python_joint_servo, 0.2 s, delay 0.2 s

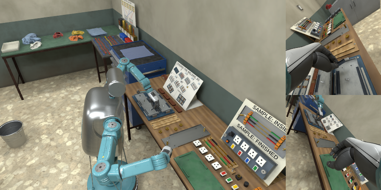R joints 100 106 -74 105 137 -73 -58, 391 -437 192, 15 21 -96, 55 79 26, 22, tips 15 29 124, 22 65 125, 4 65 125. L joints 137 64 -129 134 83 -35 18, 438 171 88, 3 -5 -100, -60 79 -6, 0, tips 15 -40 124, 21 -52 125, 4 -54 125. Torso joints 201. Base. Camera 173 -1203 1198, 10 81 -57, 99 -15 -4
right.servo_j([1.749, 1.845, -1.286, 1.824, 2.397, -1.268, -1.006])
right.gripper.move(0.022)
right.move_thumb(0.015, 0.029, 0.124)
right.move_index(0.022, 0.065, 0.125)
right.move_middle(0.004, 0.065, 0.125)
left.servo_j([2.390, 1.120, -2.251, 2.331, 1.451, -0.616, 0.323])
left.gripper.move(0.000)
left.move_thumb(0.015, -0.040, 0.124)
left.move_index(0.021, -0.052, 0.125)
left.move_middle(0.004, -0.054, 0.125)
torso.move(0.201)
base.move(0.000, 0.000, 0.000)

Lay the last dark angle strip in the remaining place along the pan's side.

right.servo_j([1.746, 1.845, -1.290, 1.825, 2.395, -1.265, -1.008])
right.move_index(0.022, 0.066, 0.125)
left.servo_j([2.092, 1.230, -1.930, 2.051, 2.111, -0.870, -0.770])
left.move_thumb(0.017, -0.051, 0.120)
left.move_index(0.020, -0.045, 0.123)
left.move_middle(0.004, -0.051, 0.124)
torso.move(0.202)
